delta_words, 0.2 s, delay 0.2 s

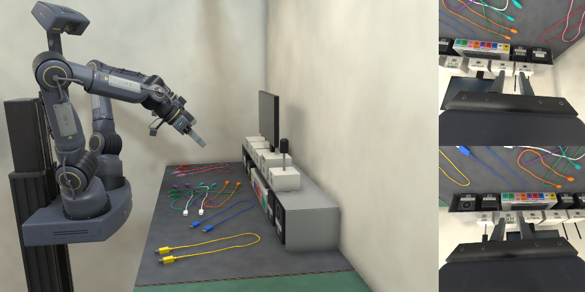R -72 256 1228, 67 73 13, -20 0 98, 30. L -121 229 1546, 70 71 5, -8 0 100, 30. Base. Camera 521, -1 22 98, 100 4 0

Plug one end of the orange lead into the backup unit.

R right 34 down 47 away 74 tipnear 1 ccw 17 tipleft 3 L right 0 B500500500
